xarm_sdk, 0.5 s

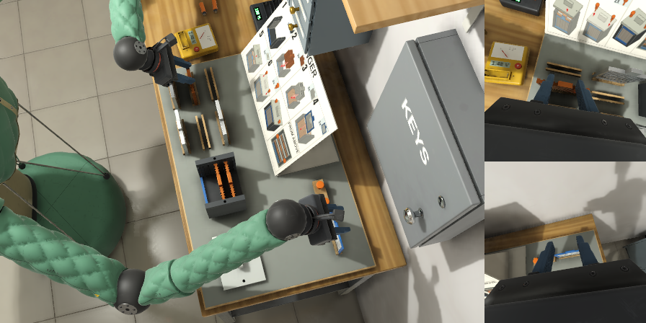R 1027 -384 208, 69 9 -72, 13 -99 0, 43. L 679 116 121, 64 8 -77, 13 -99 0, 42. Camera 796 -669 1499, 1 34 -94, 99 -11 -3
right.set_servo_cartesian([1027.1, -384.0, 207.6, -179.8, -44.2, 7.3])
right.set_gripper_position(331)
left.set_servo_cartesian([678.6, 116.0, 121.1, 179.8, -39.9, 7.4])
left.set_gripper_position(328)

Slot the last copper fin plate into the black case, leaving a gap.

right.set_servo_cartesian([1027.1, -384.1, 207.4, -179.8, -44.2, 7.3])
left.set_servo_cartesian([678.4, 116.2, 121.4, 179.8, -39.8, 7.4])
left.set_gripper_position(158)
